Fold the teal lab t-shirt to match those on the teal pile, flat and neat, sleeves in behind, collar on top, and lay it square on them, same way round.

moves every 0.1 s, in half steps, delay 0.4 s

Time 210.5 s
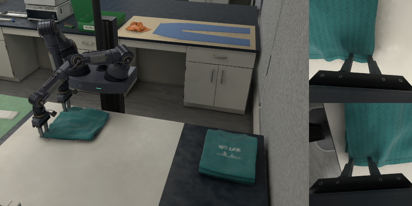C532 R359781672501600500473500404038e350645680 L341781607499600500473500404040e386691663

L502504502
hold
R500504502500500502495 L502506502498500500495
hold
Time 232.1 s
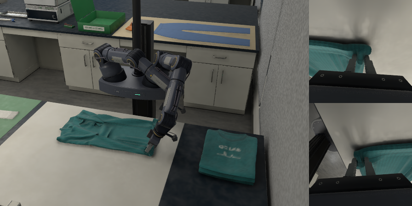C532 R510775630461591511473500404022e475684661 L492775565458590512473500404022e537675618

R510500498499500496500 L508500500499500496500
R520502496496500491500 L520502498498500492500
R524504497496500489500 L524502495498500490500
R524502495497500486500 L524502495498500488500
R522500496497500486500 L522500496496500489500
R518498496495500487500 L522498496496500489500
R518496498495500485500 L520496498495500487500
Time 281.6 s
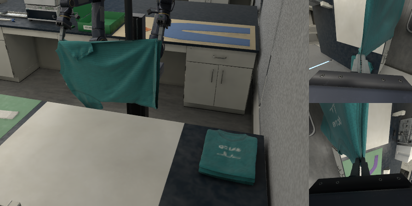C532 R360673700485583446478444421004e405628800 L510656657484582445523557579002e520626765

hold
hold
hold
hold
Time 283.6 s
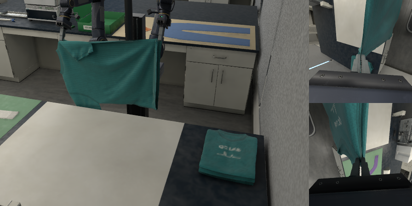C532 R360673699485583446478444420004e405628800 L510656657484582445523557579002e520626765

hold
hold
hold
hold
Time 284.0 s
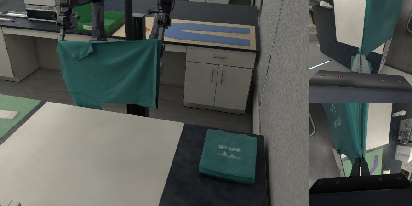C532 R360673699485583446478444420004e405628800 L510656657484582445523557579002e520626765

hold
hold
hold
hold
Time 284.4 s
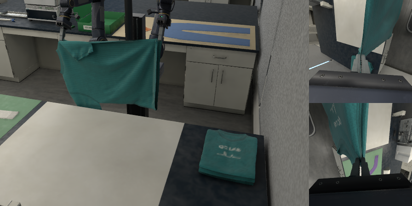C532 R360673699485583446478444420004e405628800 L510656657484582445523557579002e520626765

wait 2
R500510500 L500510500
R502522500 L502522500
R502528500 L502528500
R500528500 L502528500
R500528500 L504528497
R502530498 L504528497
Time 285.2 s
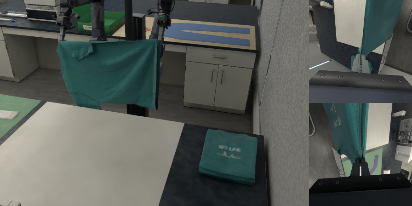C532 R360674699485583446478444420004e405628800 L510657657484582445523557579002e520626765

R501528496498500502500 L501528496
R502530498 L501530496
R500528498 L501530496
R499528496 L501530496
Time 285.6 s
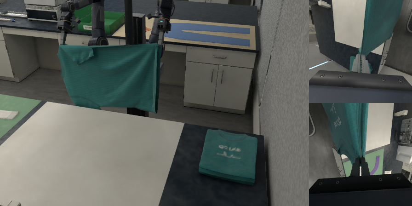C532 R360681699485583446478444420004e404628800 L510664656484582445523557579002e520627766

R499528494 L499532496
R499528494 L499532494
R496530491 L498532488498498500500
R495530487498500500500 L496534482
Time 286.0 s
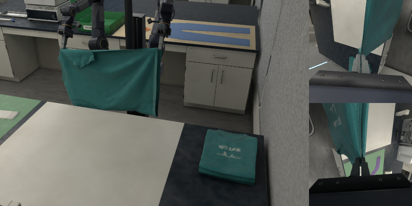C532 R360687698485582445478443421004e403628799 L510671655484582445523557579002e521627765

R494528481 L493534477e499490476
R493528477 L492534471498500500500e500488469
R492530473 L491534465
R491530467 L490536461496500501500
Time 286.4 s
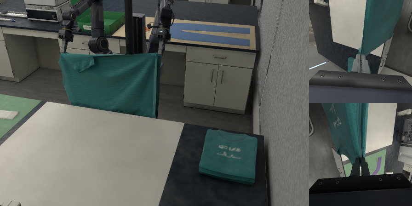C532 R360694696485582445478443421004e401627797 L510678653485582445522558579002e521626763

R488528464498502500500 L489536455
R488528460 L488538449
R489530455 L487538446496500501500
R486532454498500502500 L487538446
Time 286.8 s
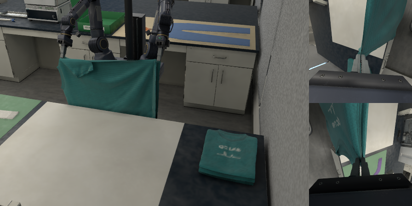C532 R359700691485582445478443421004e395624789 L508686647484582444522558578002e522624755

R486532454 L487540446496500501500
R486534454 L484542444496500501500
R489534457498500500500 L485542446494500501500
R487538458 L487546448
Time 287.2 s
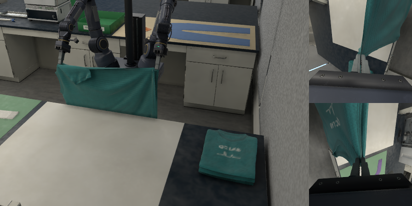C532 R356707682485582445478443421004e386622778 L505694635484580443522560577002e526622740

R487538458 L488546449496500501500
R487538458498500500500 L486546450496500501500
R487540458 L486550450494500501500
R487540458496500503500 L488548449
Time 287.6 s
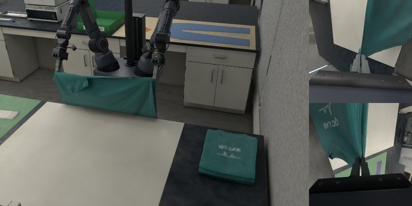C532 R353715672485581444478442422004e376624766 L501704623483579441522561576002e530623724

R487540458 L488548449496498501500
R488536460 L488544453496498501500
R491522477 L492526473496500501500
R497506495 L500508492
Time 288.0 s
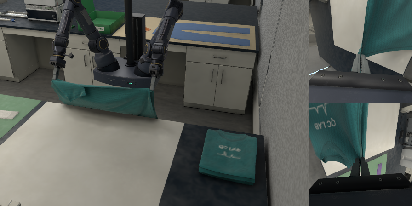C532 R350724662485581443478441422004e367627753 L498715612482577439521563574002e533628707

hold
hold
hold
hold
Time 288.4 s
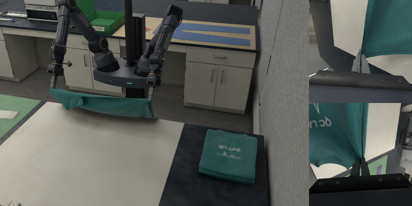C532 R348731654484580443479441422004e365630745 L495723603482576438521565573002e531631698

R494516483 L494518479498500500500
R488532464498502500500e487522448 L489538455496500501500
R486542452e491526435 L486550444494500501500
R486540454498500500500 L487548448
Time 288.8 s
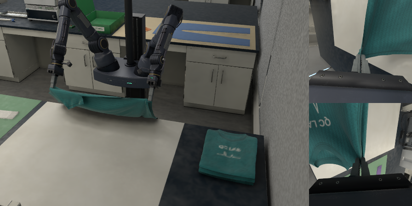C532 R348731655484580443479440423004e365630745 L496723603482576437521565573002e531631698

R487536458 L488542451494498501500
R485534458496500501500 L488542449
R485534458 L488540449496500499500
R487534458 L490542451496500501500
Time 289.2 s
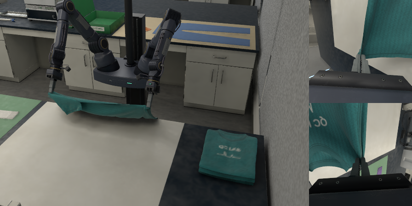C532 R346738646484580442478440423004e363635733 L493731594481574436520567572002e525637685

R487532458 L488538453494500501500
R487532458 L490538453
R488532460496500503500 L489534455496500501500
R488530462 L491536455
